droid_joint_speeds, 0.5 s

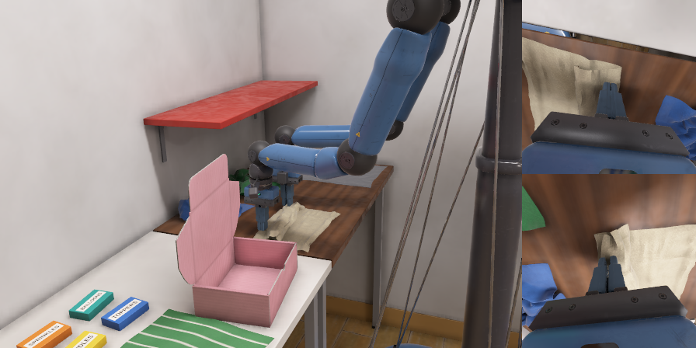R joints -15 15 74 0 -90 -76, 515 -102 39, 0 0 -100, -100 0 0, 7. L joints -16 15 74 -2 -90 -74, 513 103 38, 0 4 -100, 100 0 0, 0. Torso joints 776. Base. Camera -91 1332 642, 42 -86 -31, -90 -42 -5

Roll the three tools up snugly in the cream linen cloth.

[0.00, 0.02, -0.03, 0.00, 0.01, 0.00, 0.91, 0.01, 0.03, -0.04, 0.00, 0.01, -0.01, 0.91, 0.000, 0.000, 0.000, 0.000]
